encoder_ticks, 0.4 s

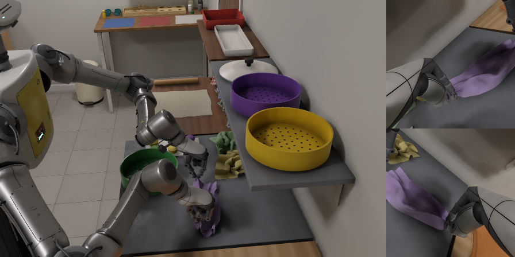R joints 35 53 -56 122 23 -77 69, 595 -207 66, 0 0 -100, 100 5 0, 0, tips 17 42 133, 18 57 134, 7 49 68, -12 47 60. L joints 54 32 -73 112 23 -84 81, 604 10 65, 0 0 -100, -99 14 0, 0, tips 17 -44 133, 18 -59 135, 7 -49 68, -11 -46 60. Torso joints 736. Base. Camera 524 -1027 919, 6 84 -54, 100 -9 -3
2451,2646,1415,3441,2315,1176,2832,0,17,42,133,18,57,134,7,49,68,-12,47,60,2663,2415,1214,3323,2311,1096,2975,0,17,-44,133,18,-59,135,7,-49,68,-11,-46,60,736,0,0,2048

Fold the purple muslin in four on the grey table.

2497,2672,1431,3460,2382,1163,2816,0,18,52,129,20,47,130,7,48,68,-12,47,60,2694,2410,1250,3344,2352,1034,2988,1,19,-55,129,20,-48,130,7,-48,68,-11,-46,60,734,0,0,2048
